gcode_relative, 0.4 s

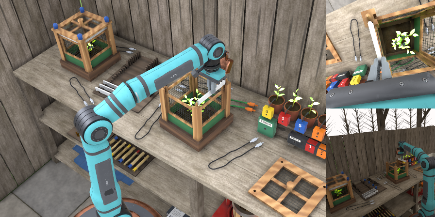R 595 -175 1129, 0 0 -100, 6 100 0, 7. Base. Camera -481 -971 2298, 51 52 -69, 66 -75 -9

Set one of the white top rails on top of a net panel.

G91 G1 X-0.9 Y-0.1 Z-10.0 A0.0 B0.0 C0.0 S0.0
